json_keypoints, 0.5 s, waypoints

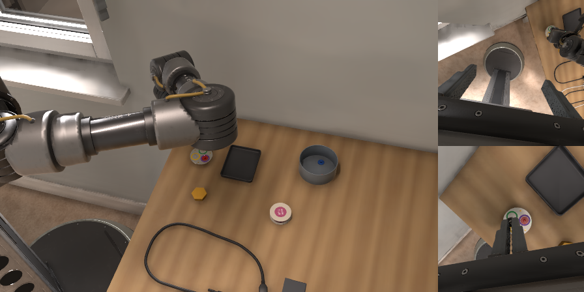R 496 -209 73, 26 2 -97, 7 -100 0, 5. L 387 -11 455, 0 0 -100, 0 -100 0, 110. Camera 109 -955 1075, 32 54 -78, 80 -59 -8
{"right": {"points": [464.9, -211.2, 189.4, 494.7, -196.1, 73.5, 496.5, -221.1, 73.4]}, "left": {"points": [387.0, -10.6, 574.8, 387.0, -75.5, 454.7, 387.0, 54.5, 454.8]}}

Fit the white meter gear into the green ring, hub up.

{"right": {"points": [464.9, -210.2, 172.7, 494.8, -194.9, 56.8, 496.6, -220.1, 56.7]}, "left": {"points": [386.8, -10.5, 573.7, 386.7, -75.4, 453.7, 386.7, 54.6, 453.8]}}
